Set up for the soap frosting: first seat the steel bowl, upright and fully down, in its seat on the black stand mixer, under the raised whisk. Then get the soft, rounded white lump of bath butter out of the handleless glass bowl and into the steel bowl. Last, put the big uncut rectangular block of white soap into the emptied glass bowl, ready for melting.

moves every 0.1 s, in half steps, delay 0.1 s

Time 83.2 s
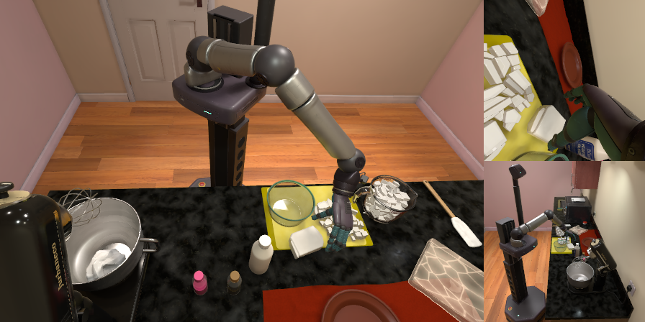C548 R574689343451586487533505406094t515492624i521601626m504601626r487601622l472601604e525583401

R472542504499502499500
R473538502
R476536502
R480530501
R484526499
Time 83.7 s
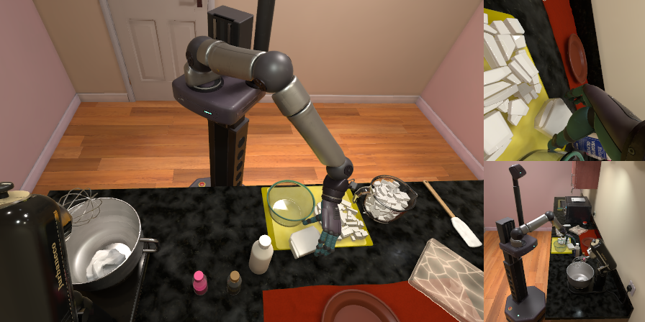C548 R569697343451586487532504405094t515492624i521601626m504601626r487601622l472601604e524586399

R487518499
R490512499
R494506500
hold
hold
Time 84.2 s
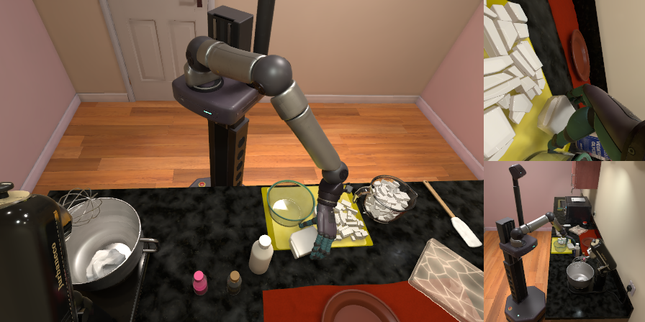C548 R567701343451586487532504405094t515492624i521601626m504601626r487601622l472601604e524588398

hold
Rt500504500i500498500m500496500r500496500l500497501
hold
Rt500504500i500497500m500496500r500496500l500499501
Rt500504500i500497500m500496500r500495500l500498501
Rt500504500m500496500l500488504
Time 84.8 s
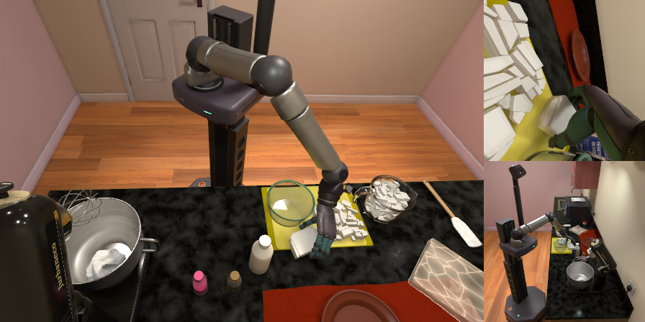C548 R567701343451586487532504405086t515497625i521598626m504597626r487597622l472599605e524589398

Rt500504500i500497500m500496500r500495500l500499501
Rt500504500m500496500r500495500l500497501
Rt500498500i500498500m500495500r500495500l500492501
Ri500498500m500495500r500495500l500494502
Rm500495500r501500500l500495501
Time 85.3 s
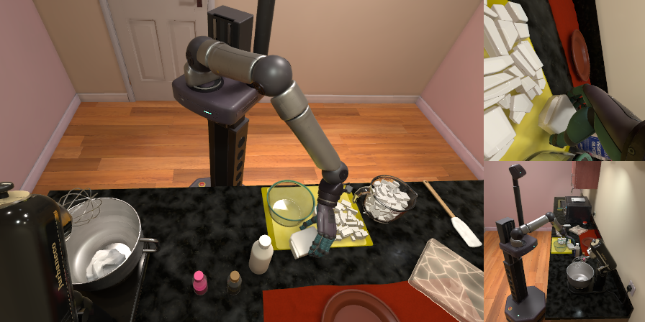C548 R567701343451586487532504405078t515500625i521594626m504591626r487590622l473587610e524589398

Ri500498500m500495500r500501500l500496500
Ri500498500m500499500l500495500
Rm500501500
Ri500498500l500497500
Ri500498500l500496500
Rl500496500
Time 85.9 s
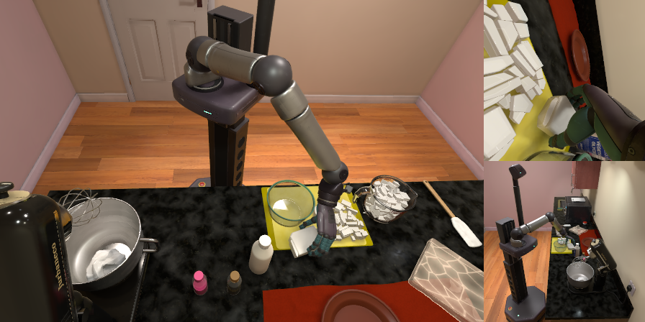C548 R567701343451586487532504405077t515498625i521591626m504589626r487590622l472581609e524588398

Ri500498500l500496500
Rl500496500
Ri500498500l500496500
Rt500499500i500498500l500496500
Rl500496500
Ri500498500l500495500
Ri500497500l500495500
Rl500495500
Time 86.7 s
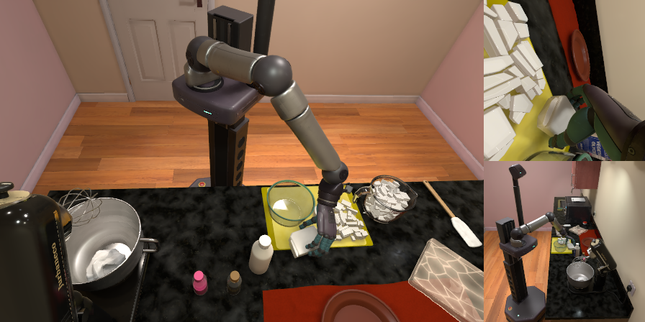C548 R567701343451586487532504405076t515497625i521587626m504589626r487590622l472572609e524589398

Ri500502500l500503501
Rt500509501i500498499m500497499r500499500l500517500
Rt501519501i500493499m500495499r500498500
Rt501525501i500489500m500494499r500497500
Ri500489500m500494500r500497500
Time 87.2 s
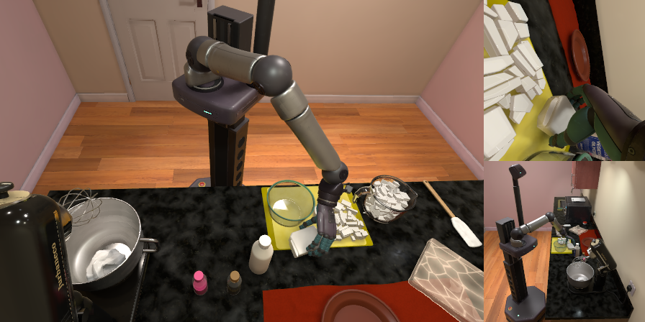C548 R567701343451586487532504405072t515500625i521586625m504588625r487589622l472582610e524589398

Rt500522499i500486499m500491499r500497500l500499500
Rt500521499
hold
Rt500522500r500497500
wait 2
R499492501
R499482499
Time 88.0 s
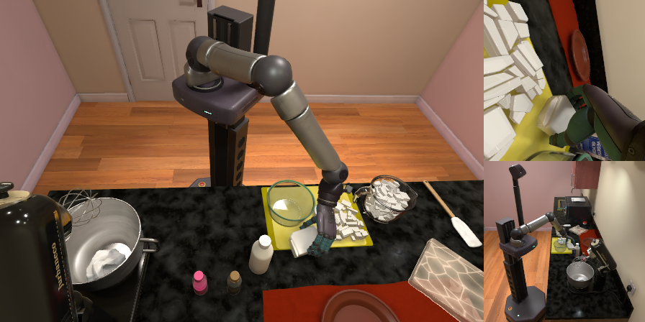C548 R567701343451586487532504405070t515501625i521585625m504587625r487586622l472584610e524589398

R501468496
R501454493
R503434491
R501420493i499488500r500497500
R501406499
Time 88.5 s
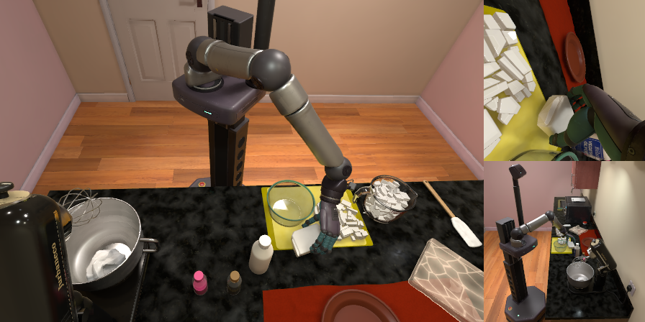C548 R567693341451586487532504405071t516501625i522586625m504587625r487584622l472584610e522585399

R499402507m500493499r500497500e479438516
R494404521e478432523
R486414539501500501500t499522500i499486499r500497500e478430526
R479430560e478432529
R473448576e480434533
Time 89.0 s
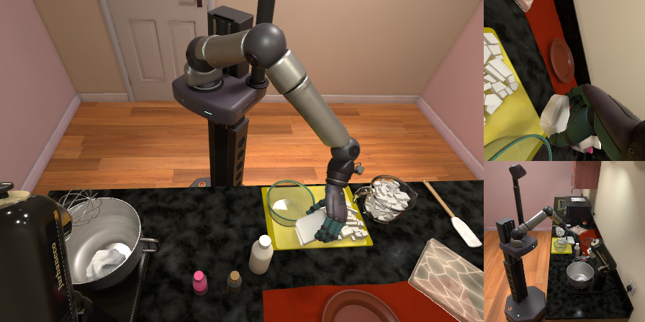C548 R566675344451587487532504405070t515501625i521587626m504587625r487581622l472584610e517572402

R467470593
R463486600500500500500
R465502601
R467514593r500501500
R474520577
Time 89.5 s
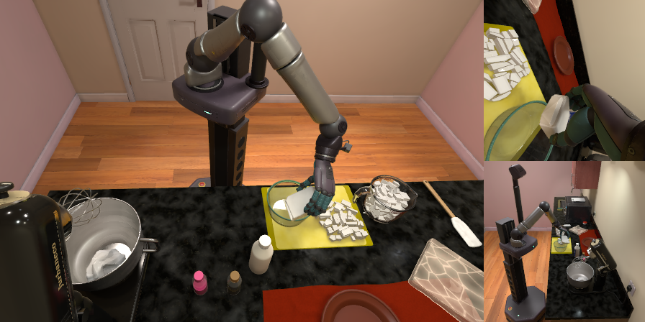C548 R559671362452587487533504406070t515501625i521586626m504587625r487580622l472584610e514559409

R479524560
R486522539
R491522524
hold
R496506507
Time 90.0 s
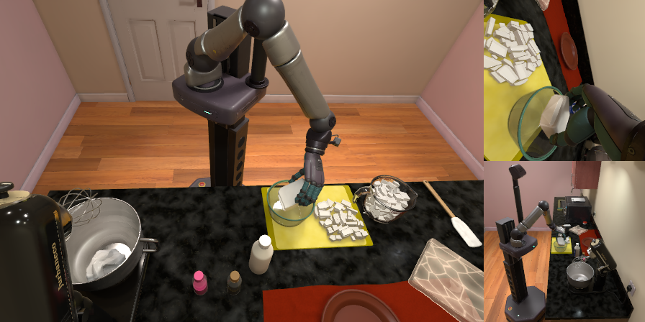C548 R556676372452587488532505406070t515501625i521586626m504587625r487581622l472584610e515558411

hold
R497498503
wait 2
R499504501
R499510501
R499518501
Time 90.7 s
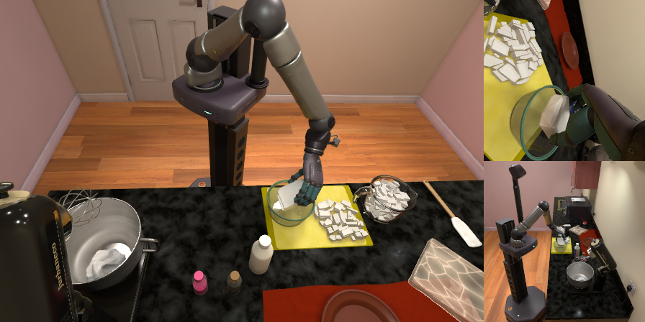C548 R556677372451587488532505406070t515501625i521586626m504587625r487581622l472584610e516559411

R499526501
R496534502
R496538502
R496542502
R499540501
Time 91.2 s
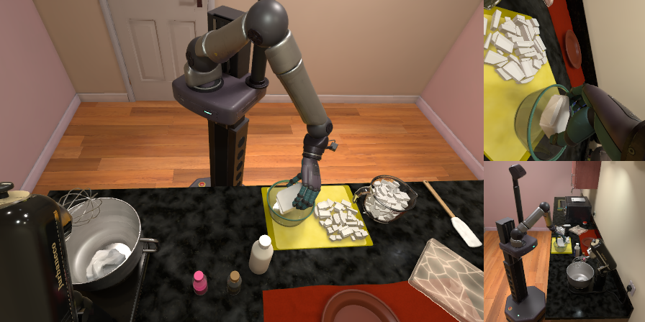C548 R555683372451586488532505406070t515501625i521586626m504587625r487581622l472584610e518562409

R499538501
R499532501
R497528503
R497522503
R499518501
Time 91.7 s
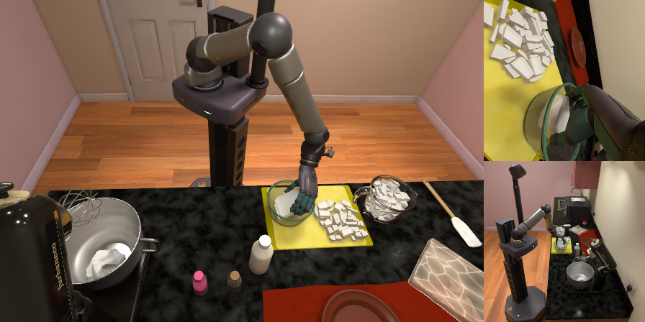C548 R555690372451586488532505406070t515501625i521586626m504587625r487581622l472584610e521568407

R499514501
R499510501
R499510501
Rt504522500r500499500
hold
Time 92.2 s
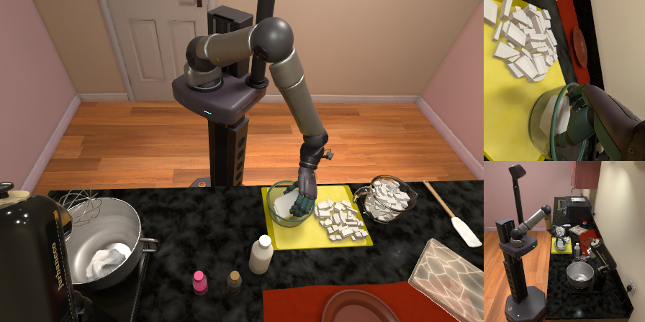C548 R556693372451586487532505406070t511501625i521586625m504587625r487581622l472584610e522570406

Rt507522500
hold
hold
R499498501t508523501m501493500r500501500
hold
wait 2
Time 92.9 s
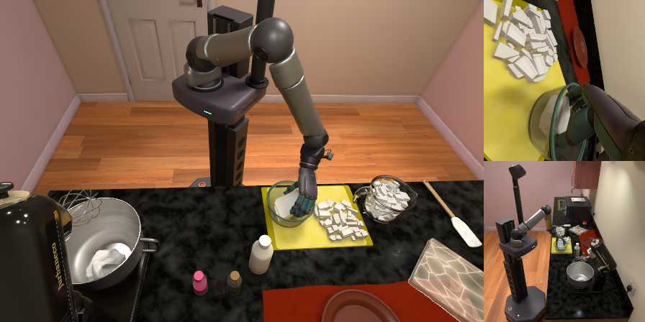C548 R556693372451586488533505406070t513501625i521585625m504586625r487580622l472584610e522570406

hold
R499498501
hold
hold
hold
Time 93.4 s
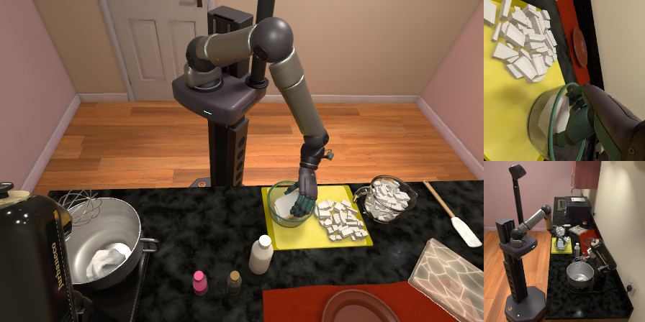C548 R556692372451586488533505406070t516501625i521586625m504586625r487581622l472584610e522570406

R499498501
hold
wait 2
Rt502520500i498488499m500494499r500499500
Rt501509501i499495500m500497500
Rt500499500i500501500m500501500r500501500
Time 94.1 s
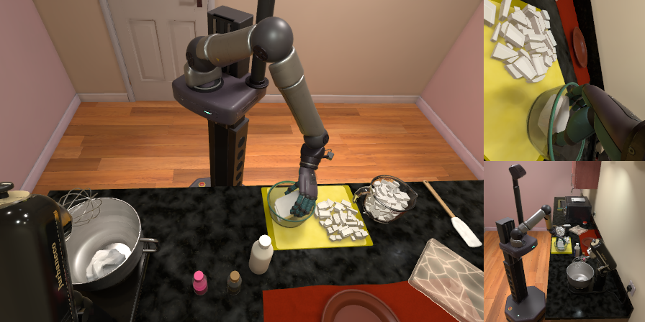C548 R556692372451587488533505406070t517501625i521586625m504586625r487580622l472584610e522570406

Rt500497500i501502500m500503500r500503500l500503500
Rt500496500i500504500m500505500r500506500l500504500
Rt500496500i500504500
Rt500498500i500506500m500505500r500506500l500503499
Rt500501500i500507500m500506500r500510500l500509497
Rt499502500i500505500r500511500
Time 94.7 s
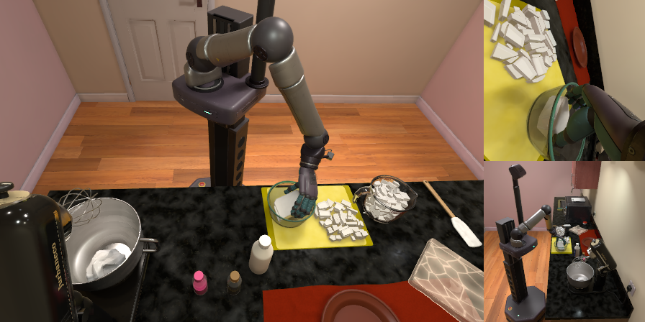C548 R556692372451587488532505406082t516495625i521592625m504592625r487586622l472588610e522570406

Rt499502500
Rl500503499
hold
hold
R497496503t499499499
R497490506
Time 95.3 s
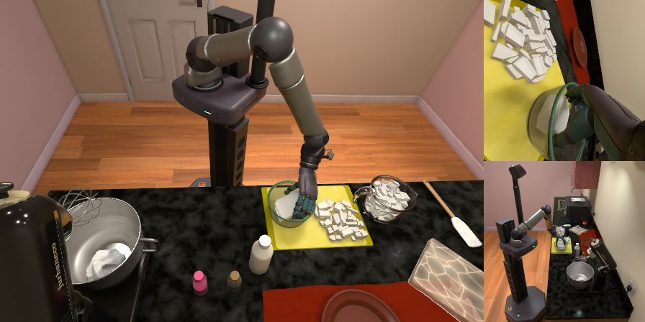C548 R556692372451587488532505406084t516498625i521596625m504597625r487597622l472598606e522570406

R497472506
R500452506
R503430503
R506414505
R511400505
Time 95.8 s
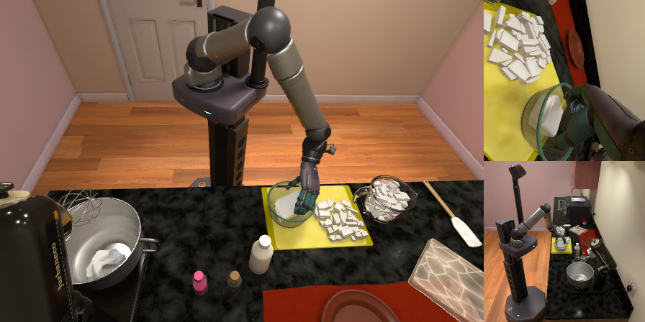C548 R556685372451587488533505406085t515497624i521596625m504597625r487597622l472598606e520565408

R520392508
R526396508
R527406509
R524424509
R520442508
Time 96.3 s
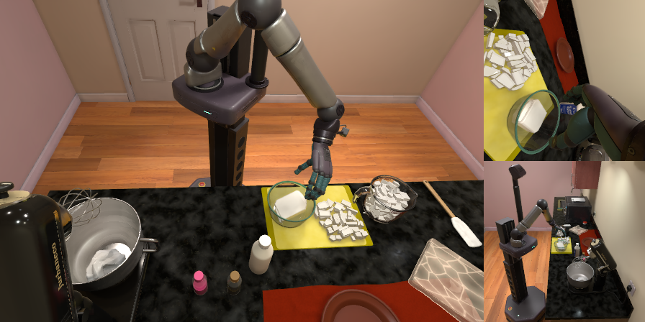C548 R560665374452587488532505406085t515497624i521596625m504597625r487597622l472598606e513554414

R511464505
hold
hold
R499498501
hold
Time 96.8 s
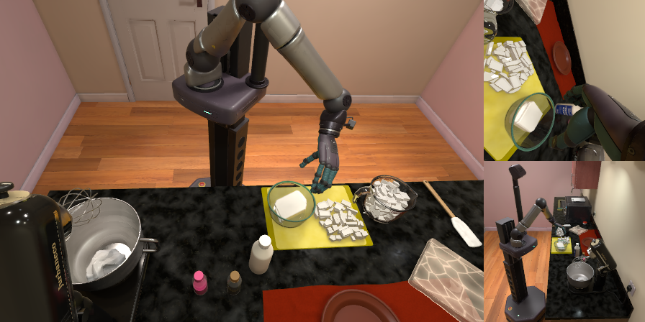C548 R563659374451587488532505406085t515497624i521597625m504597625r487597622l472598606e511551416

hold
hold
hold
hold
hold
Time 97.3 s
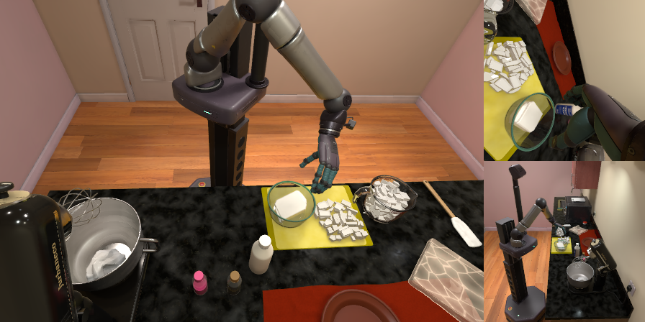C548 R563659374451587488532505406085t515497624i521597625m504597625r487597622l472598606e511551416

hold
hold
hold
hold
hold
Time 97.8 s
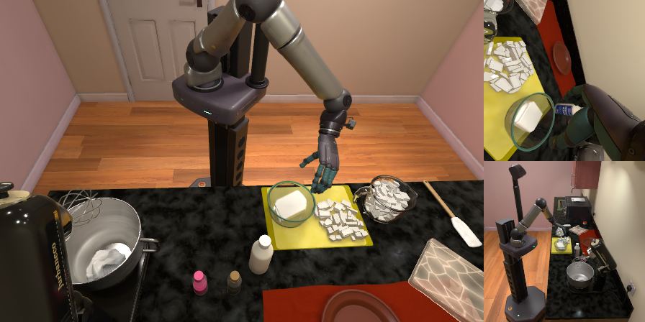C548 R563659374451587488532505406085t515497624i521597625m504597625r487597622l472598606e511551416

done
